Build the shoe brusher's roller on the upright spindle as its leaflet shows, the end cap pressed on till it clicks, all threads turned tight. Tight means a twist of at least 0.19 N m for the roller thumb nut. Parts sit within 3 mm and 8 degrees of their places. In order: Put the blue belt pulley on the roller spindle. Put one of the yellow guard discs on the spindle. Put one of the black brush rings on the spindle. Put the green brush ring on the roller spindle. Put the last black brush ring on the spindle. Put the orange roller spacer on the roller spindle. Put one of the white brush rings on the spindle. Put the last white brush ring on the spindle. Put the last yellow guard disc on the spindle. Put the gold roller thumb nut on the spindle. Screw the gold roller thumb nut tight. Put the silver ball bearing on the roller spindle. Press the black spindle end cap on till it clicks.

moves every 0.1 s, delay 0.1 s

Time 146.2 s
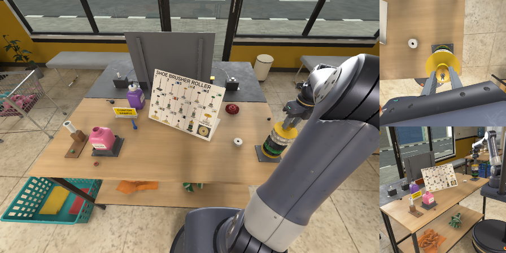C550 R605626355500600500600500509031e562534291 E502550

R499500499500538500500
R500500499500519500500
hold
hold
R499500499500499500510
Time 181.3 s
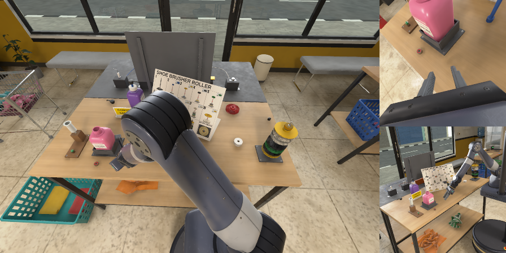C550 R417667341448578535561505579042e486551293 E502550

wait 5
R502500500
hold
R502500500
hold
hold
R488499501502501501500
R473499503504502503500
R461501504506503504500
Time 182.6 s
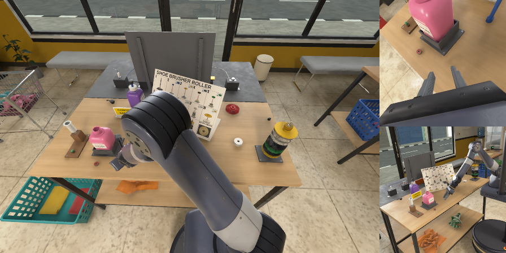C550 R416667341448577536562505579042e485552293 E502550

R457501504506504504500
R456502501506505504500
R458502499505506504500
R465503496504505503500
R472503495503504502500
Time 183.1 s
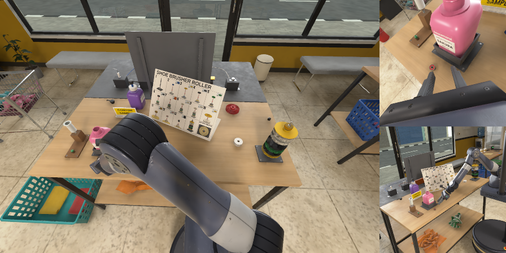C550 R394669343447570548568501574042e473563290 E502550

R480502495503503502500
R487501496
hold
R499499499500500501500
hold
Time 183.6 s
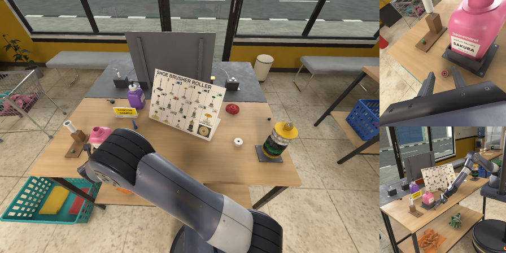C550 R384670341447567553571500570042e467569287 E502550

hold
R498507503
R495514506
R495518507
R496516504
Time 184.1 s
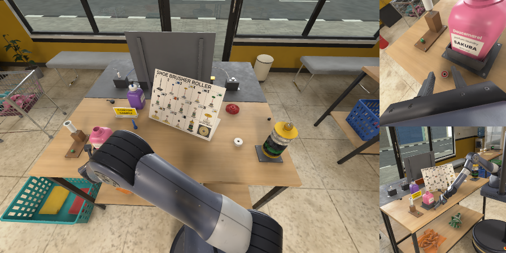C550 R382674342447566553571501570042e466572288 E502550

R498512502
R500507501
hold
hold
R501499499
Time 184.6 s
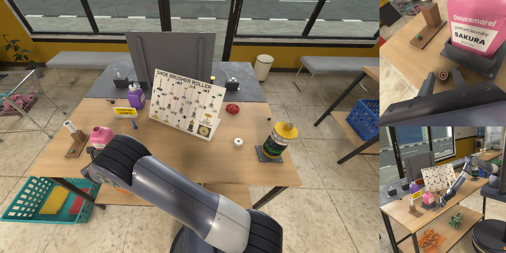C550 R381679343447566553571501570042e464578289 E502550

R501499499500500500469
hold
R501499500
hold
hold
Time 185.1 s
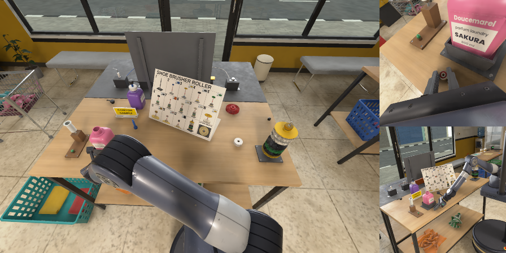C550 R381679343447566553571501570021e464577289 E502550

hold
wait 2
R505489499
R510478498
R523466498500501500500
R536462498500502499500
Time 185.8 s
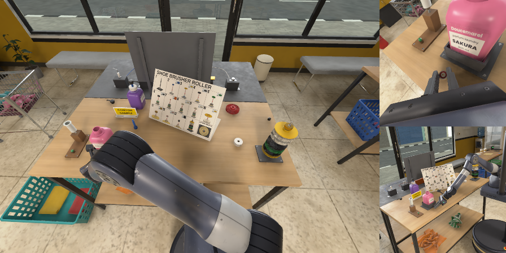C550 R384673343447566553571501570021e466573289 E502550

R547461501500502498500
R554465503499503498500
R559470506499504498500
R561476509498504498500
R563479512498504498500
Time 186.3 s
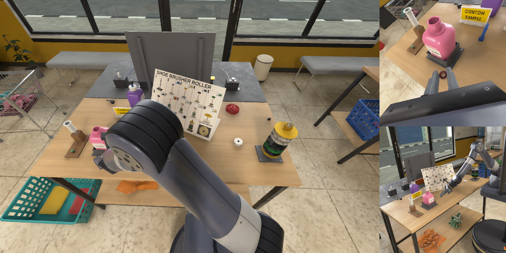C550 R410655344452568555574499567021e483551287 E502550

R564482513497504498500
R564486513497505498500
R565488515497506498500
R564489515497506498500
R564490515497506499500
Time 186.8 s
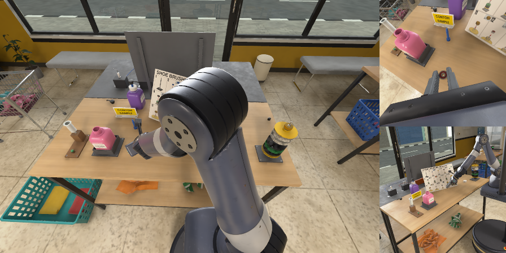C550 R444646352458573555580501560021e504537286 E502550

R565489517498507499500
R566489518499508499500
R557490514500507500500
R547490510499505502500
R543490509500505503500
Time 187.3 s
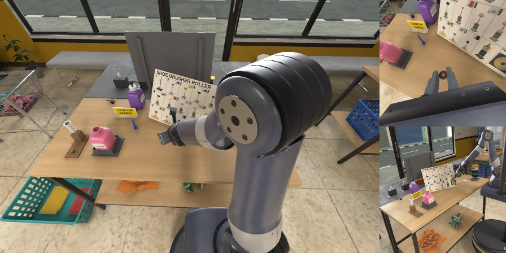C550 R476640360465574558587502550021e522530283 E502550

R550487511501506503500
R558484513503507503500
R562482514505508503500
R563481513505509503500
R562479511506509503500
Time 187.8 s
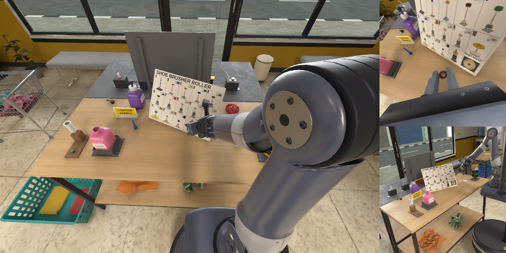C550 R506632366468569565592506540021e534527276 E502550

R564478510506509502500
R563478507506509501500
R562478505506509500500
R563479501506509500500
R563480497505509499500
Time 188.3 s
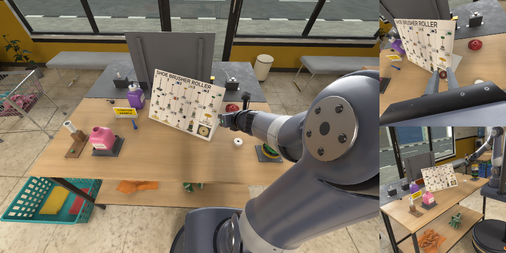C550 R540621369477560576597505525021e541525267 E502550

R564481493503509499500
R563483488502509498500
R563485483500509498500
R562486479499509498500
R560490474497509498500
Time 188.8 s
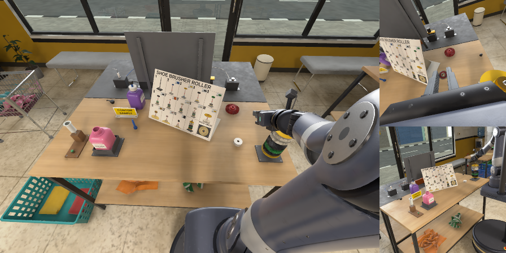C550 R574612362491558581600502510021e542525261 E502550

R557492470495510498500
R552494467494510499500
R545495468494509499500
R533497475495507499500
R520499484496505500500
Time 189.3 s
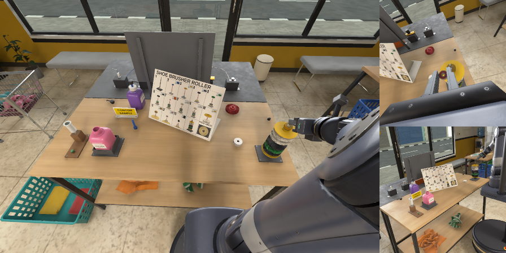C550 R601608346505564576600500493021e541525259 E502550

R509500493
hold
R500500500
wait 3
R499500501
hold
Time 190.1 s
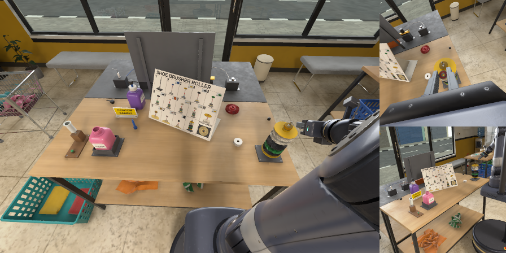C550 R604608343507566574600500490021e541525258 E502550

R499500500
hold
R500500500
hold
R501502505
R501504512
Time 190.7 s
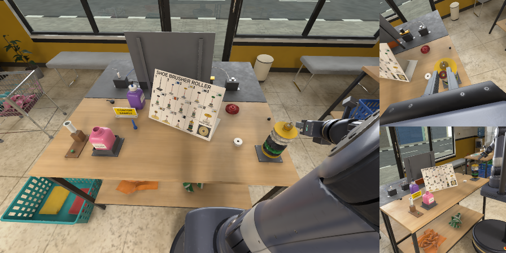C550 R604608343507566574600500490021e541525258 E502550

R502507520
R502509526
R502510526
R502508521
R501506513
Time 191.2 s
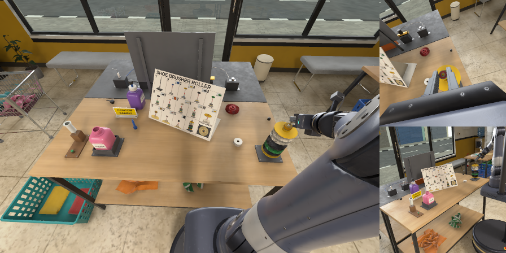C550 R605613355507567574600500490021e548525265 E502550

R501505505
R500505500
R500504499
R500504500
R500504500
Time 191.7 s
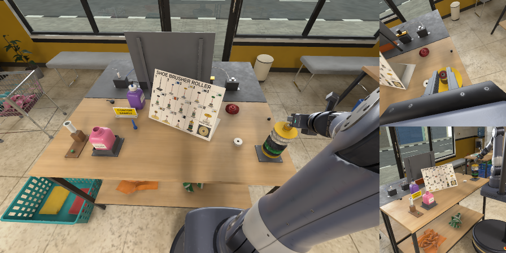C550 R605615357507566575600500490021e551526268 E502550

R500505500
R500506500
R500506500
R500505500
R500505500
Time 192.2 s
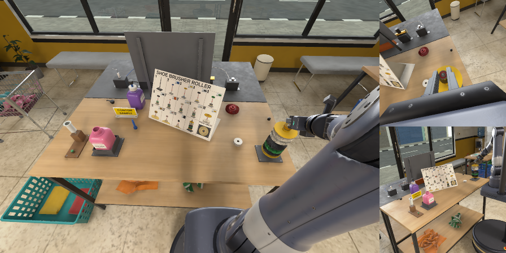C550 R605618357507566574600500490021e552526269 E502550

R500505500
R500504500
hold
hold
R500500500500500500515
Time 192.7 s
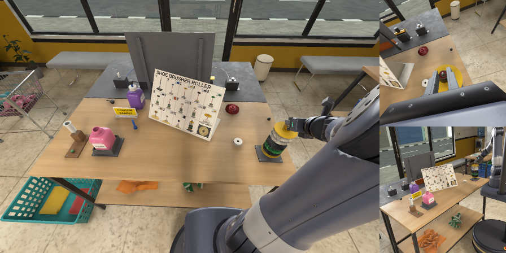C550 R605620357507566575600500490021e553527270 E502550

hold
hold
hold
hold
R501492501
R502481503501500500500
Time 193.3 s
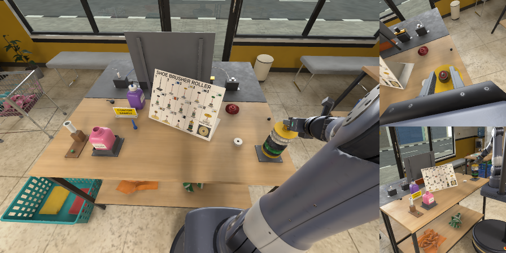C550 R605620357507566575600500490036e553527270 E502550

R506472511503502499500
R513468522504504499503
R521472535506507498500
R528480548510511498500
R532492556511514498500
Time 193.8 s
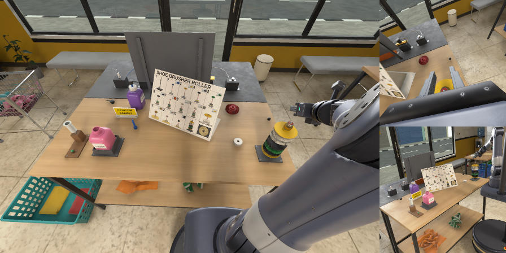C550 R611607366513562578599499484036e552527270 E502550

R534503558510516499500
R532514557508517499500
R528524553506519500500
R522535548503521502500
R517544543501521503500
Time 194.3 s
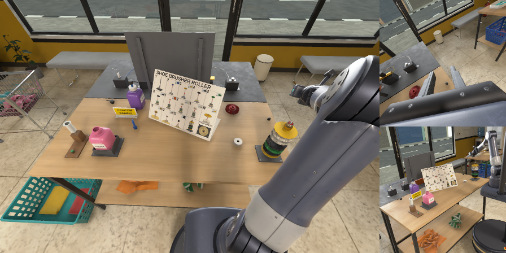C550 R628610396537549579590502456039e564536293 E502550

R509551536498521504500
R501558528495520505500
R492562519492518505500
R487565511491516505500
R484563505492513505500
